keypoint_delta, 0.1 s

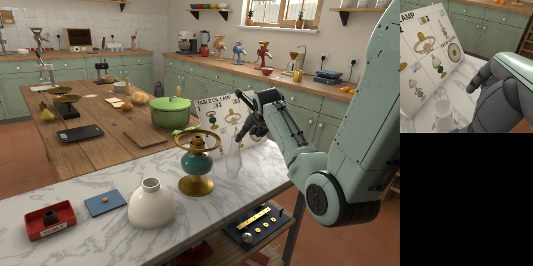R 197 398 875, -36 87 34, 69 0 72, 49, tips 20 9 149, 19 102 150, 8 53 90, -13 49 79. Camera 614, 2 41 91, 100 -4 0

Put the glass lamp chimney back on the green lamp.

R497504502504500504498500497t500504500i500497500m500500500r500500500
